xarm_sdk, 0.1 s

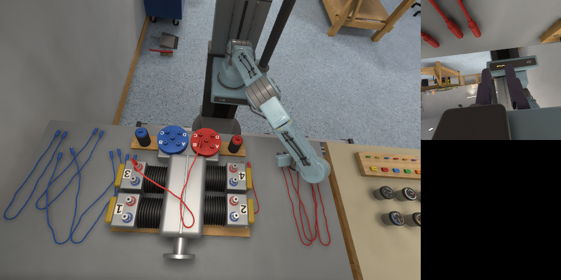R 526 225 98, -63 -15 -76, 22 -97 1, 21. Base. Camera 901 -174 883, -47 7 -88, -4 99 10
arm.set_servo_cartesian([525.9, 224.6, 97.6, 179.3, 40.7, 12.5])
arm.set_gripper_position(244)
base.move(0.0, 0.0, 0.0)

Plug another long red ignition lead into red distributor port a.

arm.set_servo_cartesian([529.2, 250.9, 65.4, 179.6, 42.0, 13.4])
base.move(0.0, -0.1, 0.0)
